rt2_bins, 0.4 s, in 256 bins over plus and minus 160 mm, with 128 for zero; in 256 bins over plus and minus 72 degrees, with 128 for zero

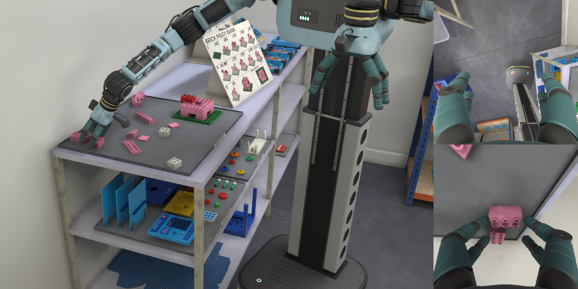R 458 -618 39, 20 -46 -87, 92 40 0, 58, tips 19 -37 131, 19 37 131, -19 37 131, -19 -37 131. L 506 236 410, 0 0 -100, 0 -100 0, 112, tips 19 66 131, 19 -66 131, -19 -66 131, -19 66 131. Base. Camera 1358 523 728, -73 -51 -45, -58 81 2

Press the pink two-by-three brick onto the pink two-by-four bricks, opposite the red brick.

0 128 128 127 127 128 127 189 128 138 128 128 118 128 128 118 128 128 138 128 128 128 128 128 128 128 0 128 128 128 128 128 128 128 128 128 128 128 128 128 128 128
